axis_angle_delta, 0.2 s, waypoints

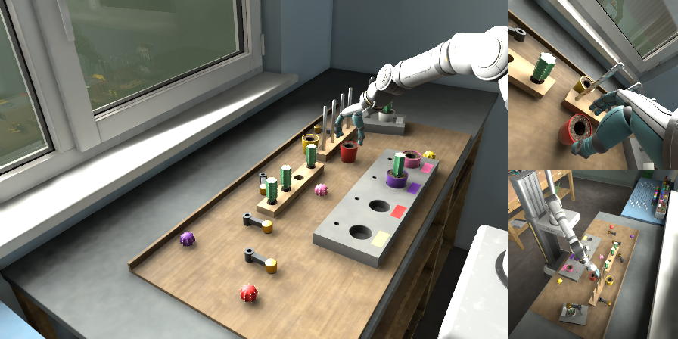R 549 -352 83, 0 0 -100, 96 -26 0, 59, tips 13 3 105, 20 74 105, 5 74 105. Base. Camera 149 635 615, 51 -69 -52, -82 -57 -5

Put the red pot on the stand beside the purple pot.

position: 0.0 -0.1 -2.4; gripper: 4.6; thumb: 0.0 0.8 0.0; index: 0.0 -0.6 0.0; middle: 0.0 -0.8 0.0
base: 0.0 0.0 0.0
